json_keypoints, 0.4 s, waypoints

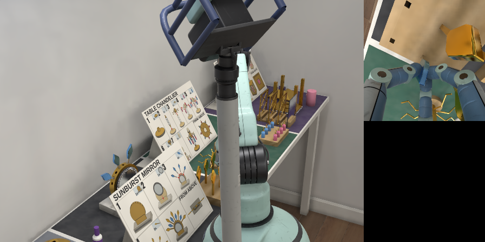R 233 -390 84, 0 0 -100, 100 1 0, 3, tips 0 -12 145, 6 6 143, -6 6 143. Base. Camera -514 1253 1153, 45 -78 -43, -87 -50 -1
{"arm": {"points": [233.4, -390.2, 204.0, 221.4, -390.2, 84.1, 244.5, -389.9, 84.0], "thumb": [0.0, -12.3, 145.4], "index": [5.8, 6.0, 142.9], "middle": [-5.6, 5.9, 143.2]}, "base": [0.0, 0.0, 0.000]}

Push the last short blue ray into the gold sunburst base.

{"arm": {"points": [233.5, -390.2, 242.8, 210.2, -390.4, 122.8, 256.0, -389.8, 122.7], "thumb": [0.0, 15.9, 126.8], "index": [-20.5, -11.7, 118.8], "middle": [20.9, -11.8, 118.1]}, "base": [-0.7, 0.0, 0.000]}
